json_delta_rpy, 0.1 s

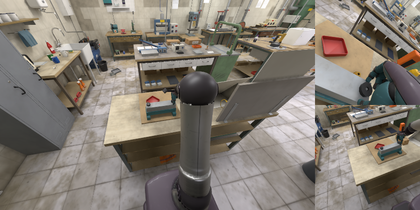R 623 -106 143, 1 0 -100, 99 -12 1, 26, tips 15 18 124, 15 75 125, 6 43 75, -10 40 67, -22 39 60. Base. Camera 22 138 708, 71 -14 -69, -19 -98 0

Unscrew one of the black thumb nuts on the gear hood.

{}
